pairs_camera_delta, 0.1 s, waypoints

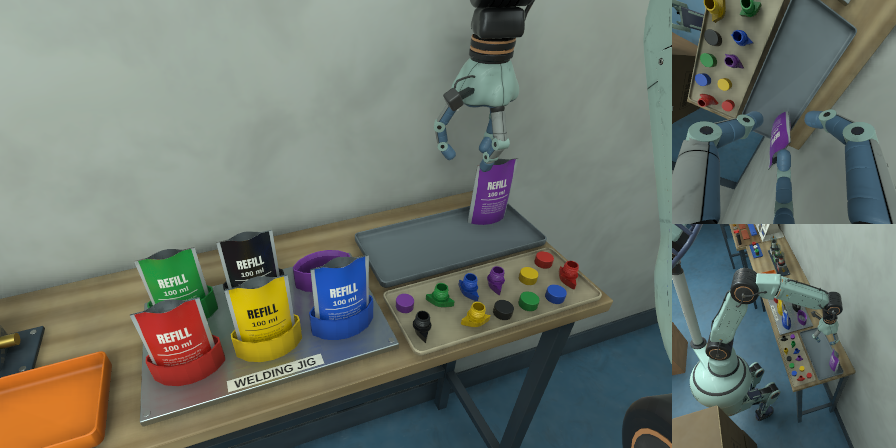R 223 -115 705, 3 80 59, -28 -56 78, 54, tips 0 -35 146, 31 18 147, -30 18 146. Camera 523, -4 -79 -61

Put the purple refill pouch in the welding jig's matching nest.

position x=+43 y=-22 z=+26 rotation rx=-0.1 ry=-1.8 rz=-2.0 grip=-1 thumb thumb_x=+0 thumb_y=-1 thumb_z=+0 index index_x=-1 index_y=-1 index_z=-1 middle middle_x=+0 middle_y=+0 middle_z=+0
